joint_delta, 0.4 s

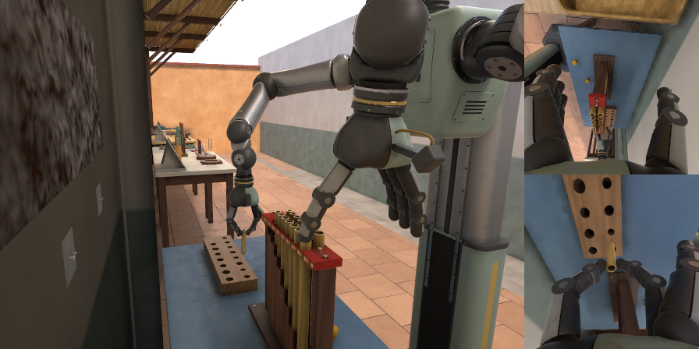R joints 83 49 -117 102 -59 -11 -38, 462 -276 178, 1 1 -100, -100 1 -1, 11, tips 0 -15 145, 23 89 139, 0 13 146, -23 92 138. L joints 126 64 -129 109 -73 20 -47, 475 355 416, -1 -17 -99, 100 -1 -1, 126, tips 0 76 145, 23 -74 147, 0 -74 147, -23 -74 147. Torso joints 884. Base. Camera 728 720 567, -30 -93 -20, -95 31 0

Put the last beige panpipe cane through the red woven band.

R592481544603390548628489t500505498i500494503m500493498r500494503 L499500500500501499500500 T501 B500500500
